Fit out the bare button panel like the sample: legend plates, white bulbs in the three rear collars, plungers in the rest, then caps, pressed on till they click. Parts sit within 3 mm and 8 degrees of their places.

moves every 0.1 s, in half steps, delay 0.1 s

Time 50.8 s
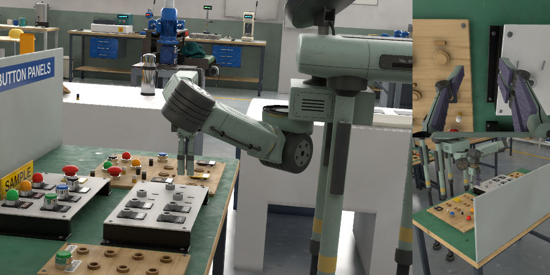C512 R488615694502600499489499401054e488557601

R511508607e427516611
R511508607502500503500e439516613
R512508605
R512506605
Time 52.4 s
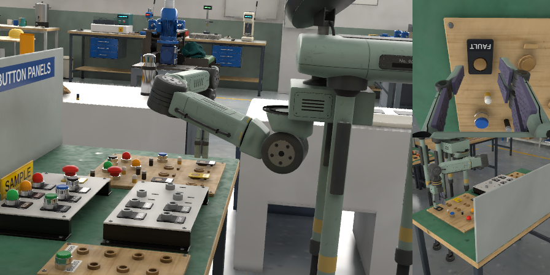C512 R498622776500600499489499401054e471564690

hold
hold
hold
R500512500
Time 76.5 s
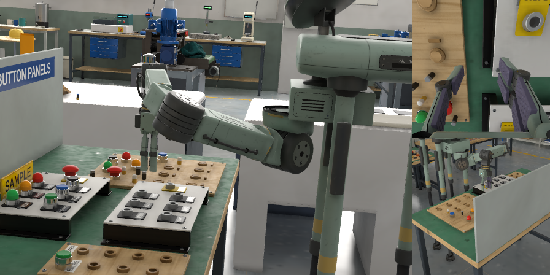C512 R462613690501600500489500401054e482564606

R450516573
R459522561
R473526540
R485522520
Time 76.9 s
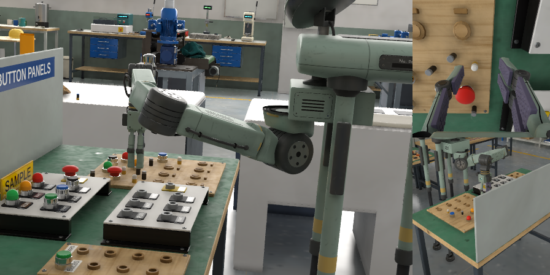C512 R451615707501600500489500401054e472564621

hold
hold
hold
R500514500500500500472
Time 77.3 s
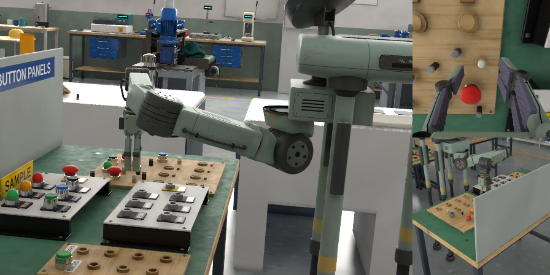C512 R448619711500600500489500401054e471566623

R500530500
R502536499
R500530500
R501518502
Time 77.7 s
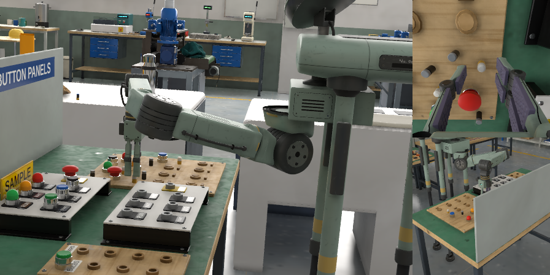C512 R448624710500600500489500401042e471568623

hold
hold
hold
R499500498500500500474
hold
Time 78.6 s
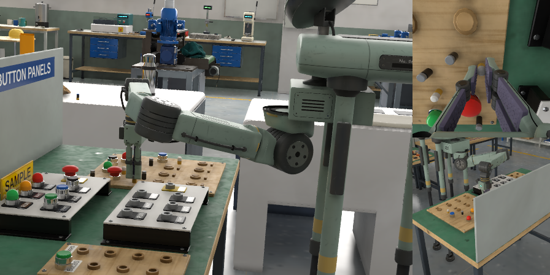C512 R448626711500600500489500401012e470569623

hold
hold
R500494500
R500482500
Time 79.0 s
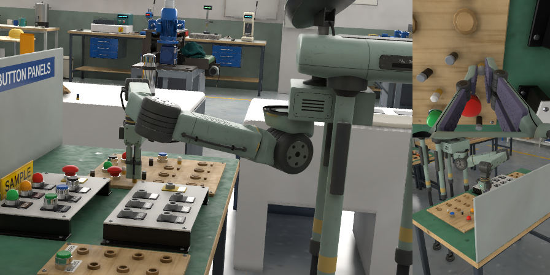C512 R448626711500600500489500401011e470569623

R500468487
R502456468
R505456442
R507466418
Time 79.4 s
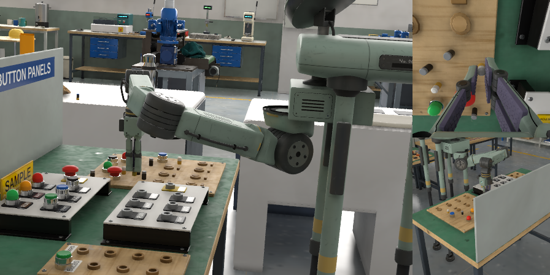C512 R449619706500600500488500401011e472567620

R507478403e551492419
R507486400
R507490400
R506492398
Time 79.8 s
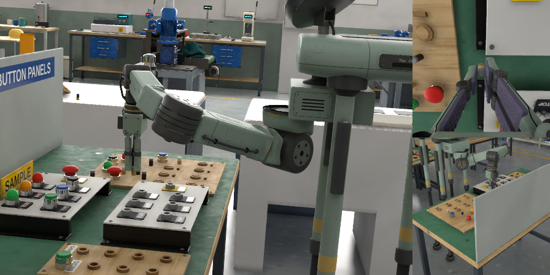C512 R450614685500600500489500401011e483565604

R507492400
R506492398
R506492398e571508441
R507492400e581480451
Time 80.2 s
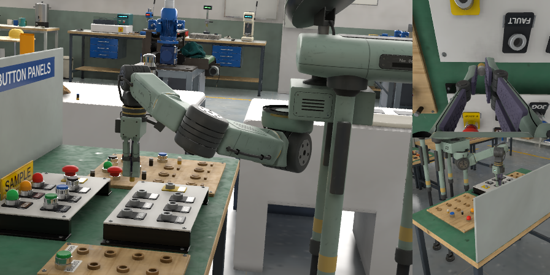C512 R452612663500600501489501401011e497568588

R509492399e584482454
R507490400e574500459
R505492397e568512464
R506492398e568508469
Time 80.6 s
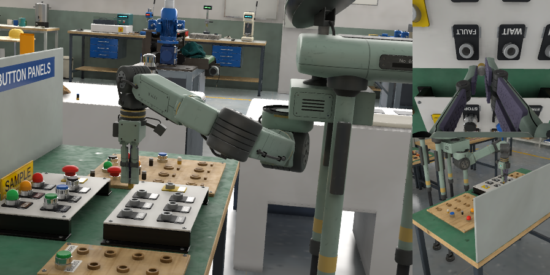C512 R453610643500600501488501401011e514567578

R508494397e577482477
R507496400e570482482
R506500408
R506510427
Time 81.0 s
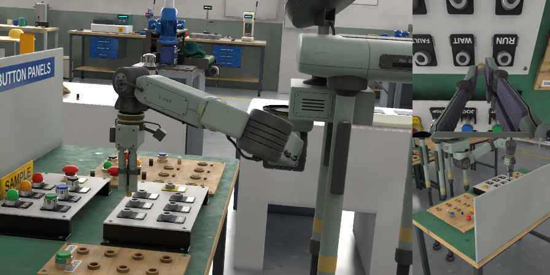C512 R455609618500600500489501401011e529566573

R503516452
R501514479
R499510496
hold
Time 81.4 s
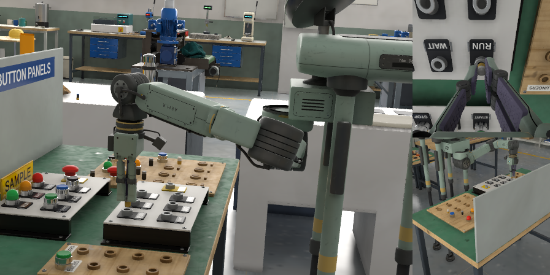C512 R456612610501600500488500401011e535569571

hold
R500500500
hold
R500502500
R498502501
R498506501
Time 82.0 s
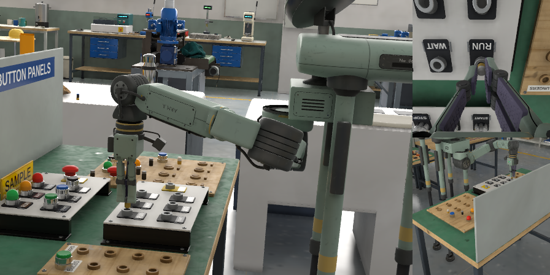C512 R456612610501600500489500401011e535569571

R498508501
R500510500
R500510500
R500510500
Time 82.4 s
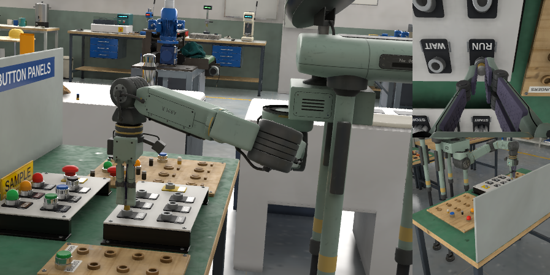C512 R455614610501600500489500401011e534570570

R500510500
R500510500
R500510500
R500508500
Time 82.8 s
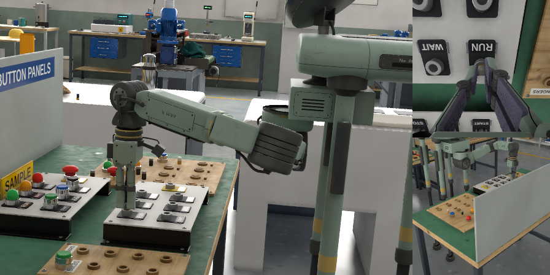C512 R455616610501600500489500401011e535571570

hold
hold
hold
R500500500500500500515
hold
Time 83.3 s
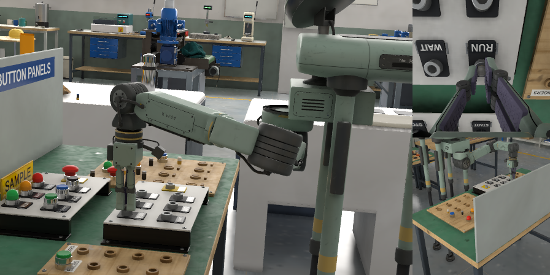C512 R455617610501600500489500401011e535572570

hold
hold
hold
hold
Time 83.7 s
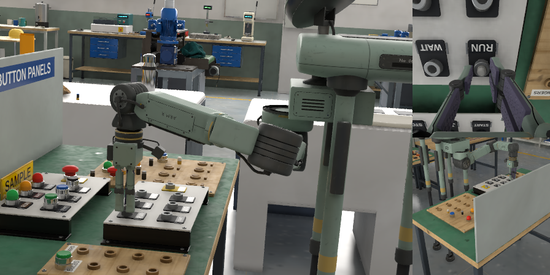C512 R455617610501600500489500401026e535572570

R500494500
R500484500
R498470514
R495458539
R489460567
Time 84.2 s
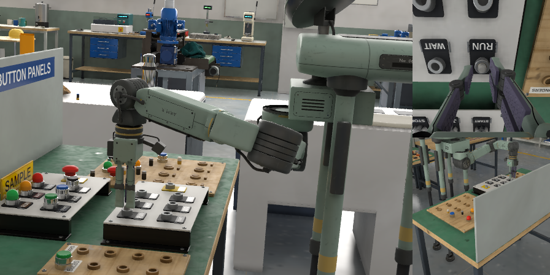C512 R455614611500600500489500401026e534570571

R485474591
R485488604e440470527
R485496606
R485498606
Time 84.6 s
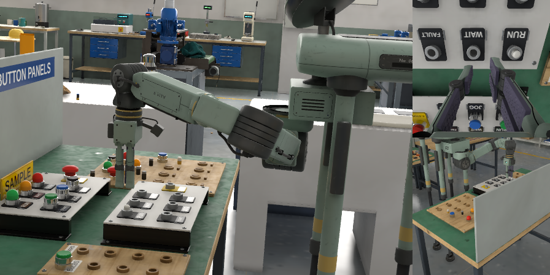C512 R452608629501600500488500401026e523563576

R485500606
R483500608501500502500
R484500605
R485500609e432478559
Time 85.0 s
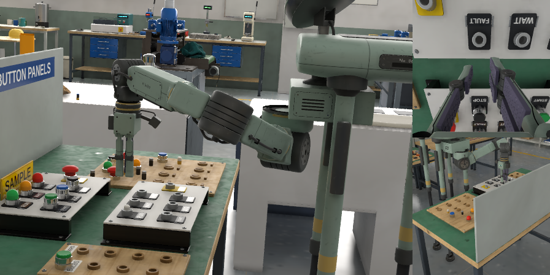C512 R450607650501600499489499401026e507559585

R483500608e431484565
R485500609e421512568
R483500608e424518571
R485500609
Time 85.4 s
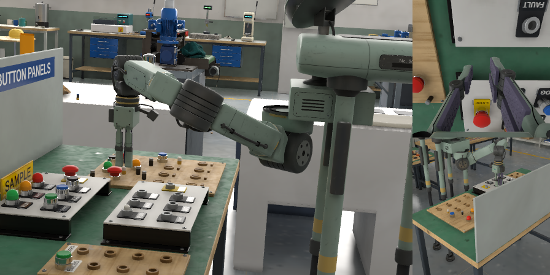C512 R446607676500600499489499401026e491557599

R484500605
R485500609
R485500606
R484502605
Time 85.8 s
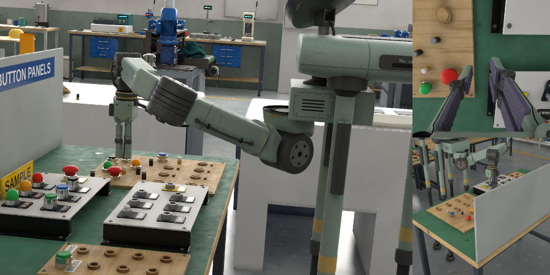C512 R442607700500600499489499401026e477557618

R482506603
R484520599
R487540592
R489552570
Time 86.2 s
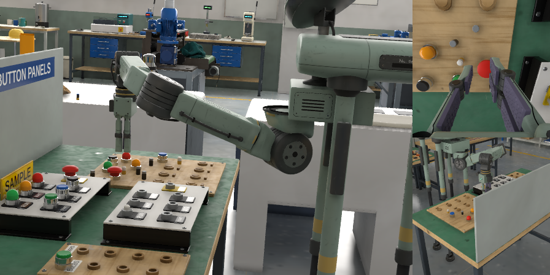C512 R439609723500600499489499401026e469558639

R493550536
R496538511
R498518501
hold
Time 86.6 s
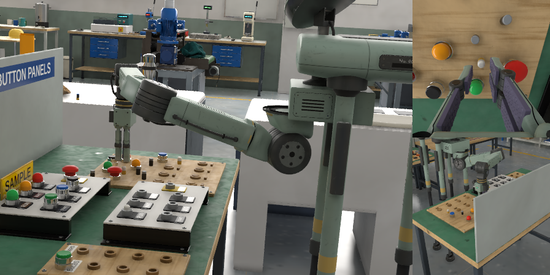C512 R437619733500600499489499401026e466563647

hold
hold
hold
R500512500
R500526500
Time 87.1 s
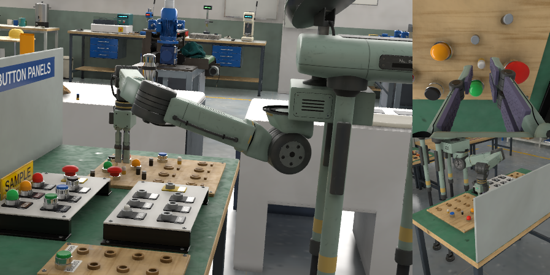C512 R437620733500600500489500401026e466563647

R500532500
R500526500
R502516499
hold
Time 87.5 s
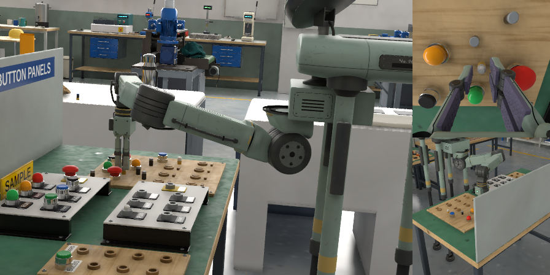C512 R437625733500600500489500401026e465566647

R500500500
hold
R500500500500500500474
R500500500
hold
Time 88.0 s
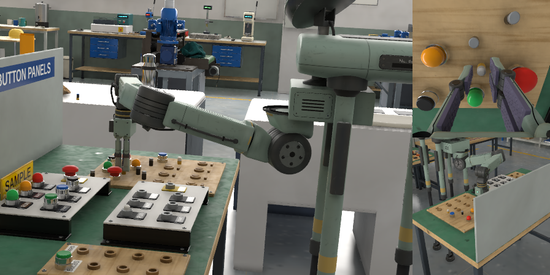C512 R437626733500600500489500401026e465566647

hold
hold
hold
hold
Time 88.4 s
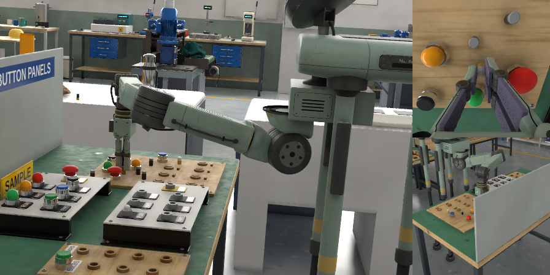C512 R437626733500600500489500401012e465566647

hold
R500498500
R500488500
R500474497
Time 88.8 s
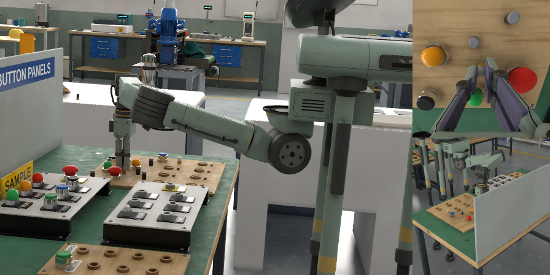C512 R437626733500600500489500401011e465566647

R504458482
R509446460
R514450430e523468436
R518466409e530474415
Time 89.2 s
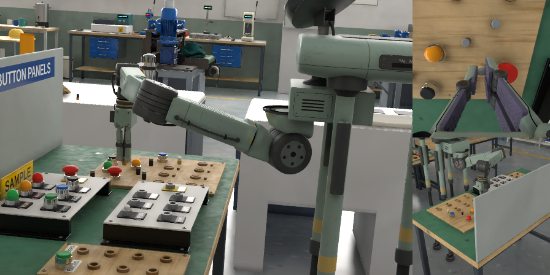C512 R438618729499600500489500401011e467562643

R519482398
R519490395
R522494396
R521496394
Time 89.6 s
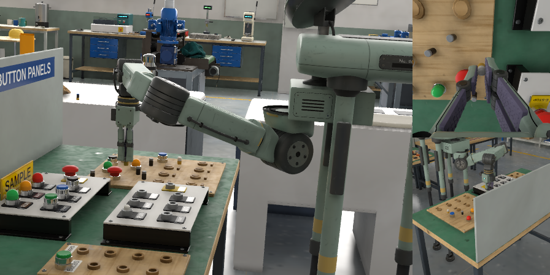C512 R443612705499600500489500401011e474558623

R520496397
R520496397
R520496397
R521498394
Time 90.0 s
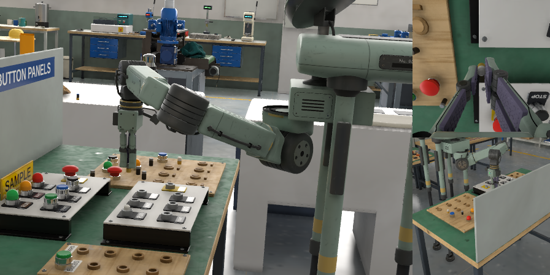C512 R447611682499600500489500401011e486559603

R521496391e574508429
R521496394
R519496398
R519496398
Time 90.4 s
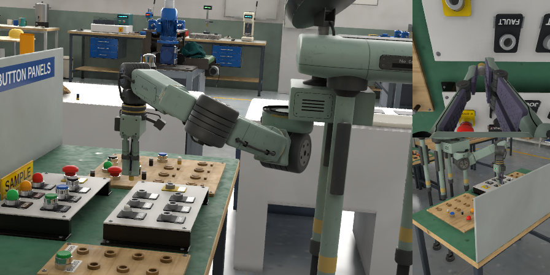C512 R452610659500600500489500401011e502562587

R521496394
R520498400
R517504412
R514508430e549514479
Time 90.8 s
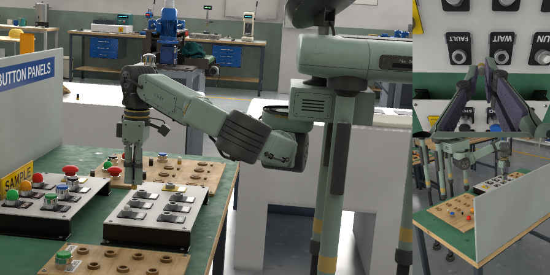C512 R456610637500600501489501401011e518567576

R507510461e531504488
R503512488
hold
hold
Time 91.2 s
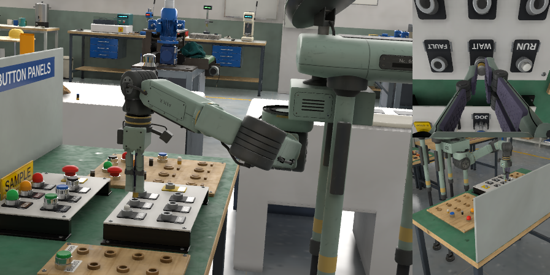C512 R458612630500600500489500401011e526570573

hold
R498500501
R497502500
R497504500
R498508501
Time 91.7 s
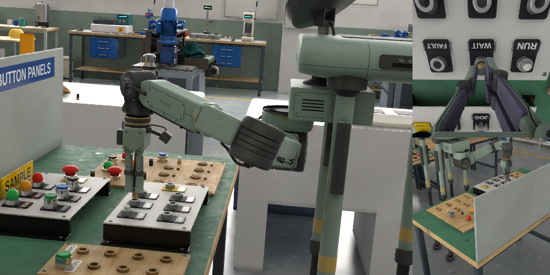C512 R458612630500600500489500401011e525570573

R500510500
R500510500
R500510500
R500510500
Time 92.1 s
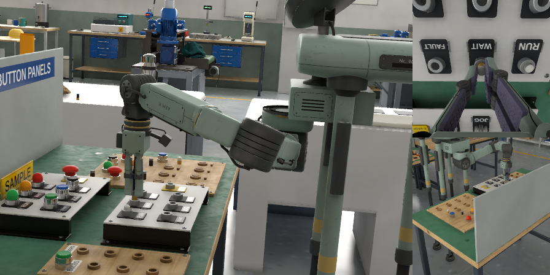C512 R458614630500600500489500401011e525571573

R500510500
R500510500
R500510500
hold
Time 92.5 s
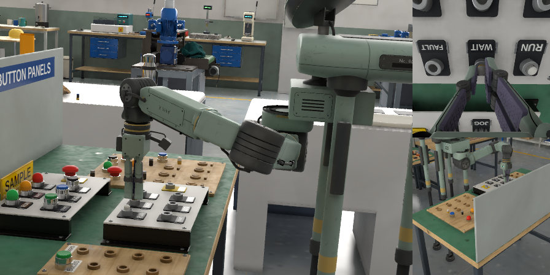C512 R458616630500600500489500401011e525572572

hold
hold
R500500500500500500515
hold
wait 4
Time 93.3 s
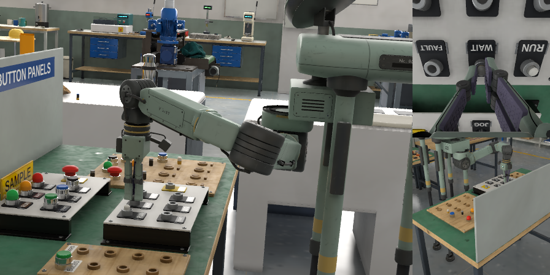C512 R458617630500600500489500401012e525572572

hold
hold
R500494500
R500484500
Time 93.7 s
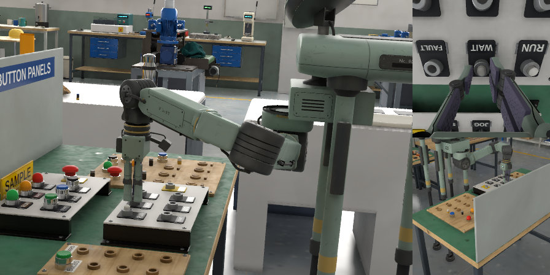C512 R458617630500600500489500401026e525572572

R502472516
R506462543
R510466571
R513484594
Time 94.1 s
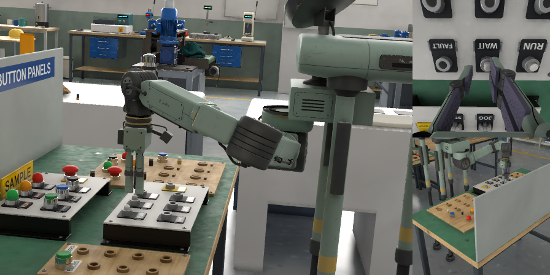C512 R458613632500600500489500401026e523569574

R516498607
R517506612e436470541
R515508608e436468548
R517510612
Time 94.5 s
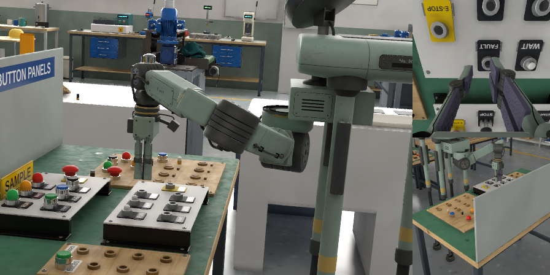C512 R461609653500600499489499401026e511562581

R517510612
R516510610e420496566
R516510613e413512574
R515510608e424504581
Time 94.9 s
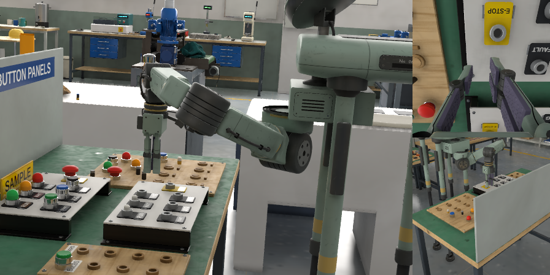C512 R465612677500600499489499401026e494557595

R516510610e433496589
R516508610e431516593
R516510610e436520599
R516510610
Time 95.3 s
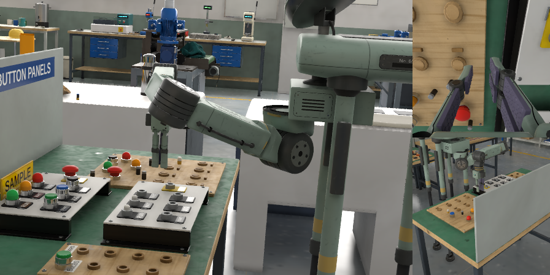C512 R468614704500600499489499401026e478559615

R516510610
R516508610
R515510608
R516510610
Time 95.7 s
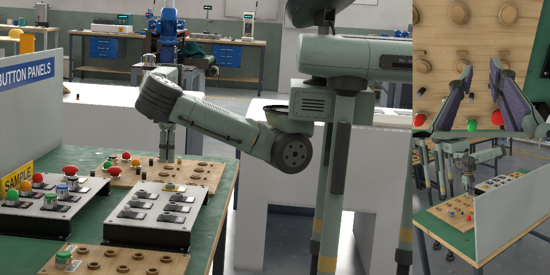C512 R472616728500600499489499401026e469559639

R516510610
R513508610
R513510607
R515512608
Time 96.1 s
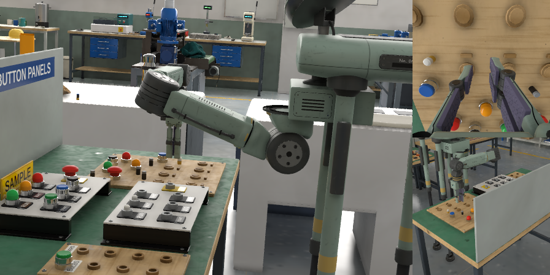C512 R476618752500600499489499401026e467560663

R512514593
R508514568
R504510540
R500504516
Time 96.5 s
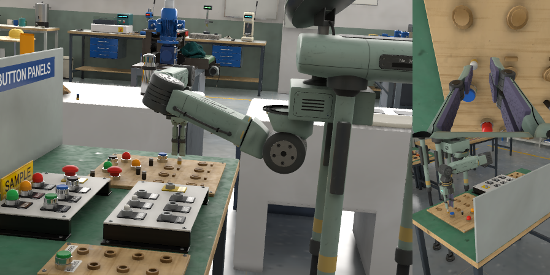C512 R479621772500600499489499401026e469562683

hold
hold
hold
hold
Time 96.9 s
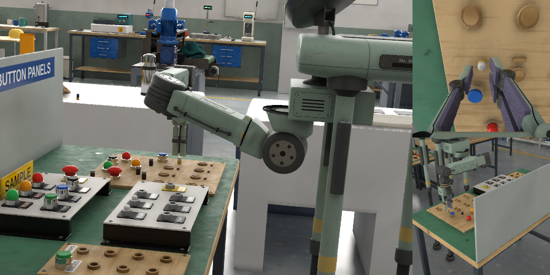C512 R479622774500600500489500401026e470563685

R500510500
R500518500
R500522500
R500518500
R500512500
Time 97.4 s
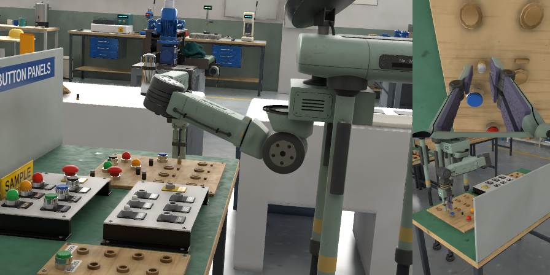C512 R479625774500600500489500401026e469564684

hold
hold
hold
R500498500500500500474
hold
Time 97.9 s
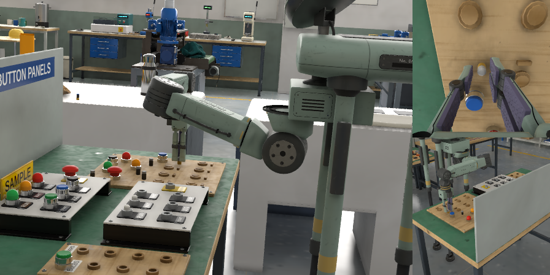C512 R479626774500600500489500401026e469565684

R500500500
hold
hold
hold
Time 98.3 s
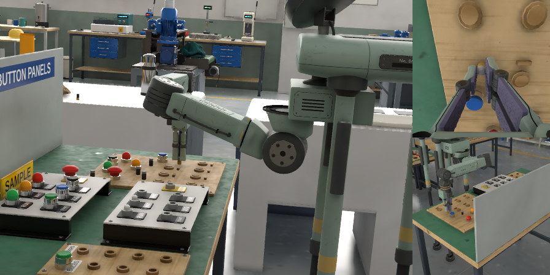C512 R479626774500600500489500401012e469565684

hold
hold
R500494500
R500482500
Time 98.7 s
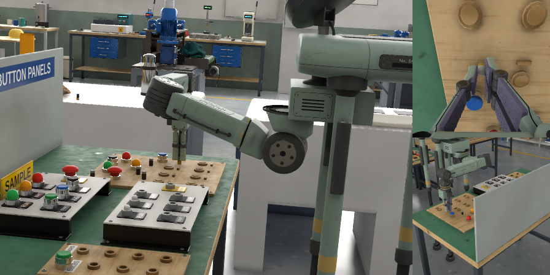C512 R479626774500600500489500401011e469565684

R498470484
R492462455
R487466423
R486474402
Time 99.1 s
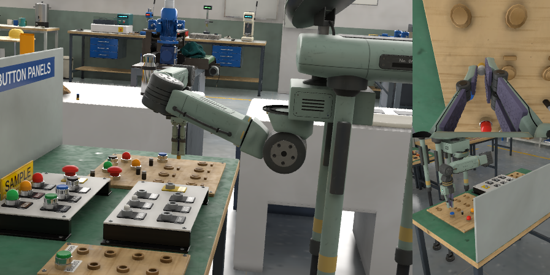C512 R478620770499600500489500401011e469562680

R484484393
R483490388
R482492387e504490389
R483492386e511492389
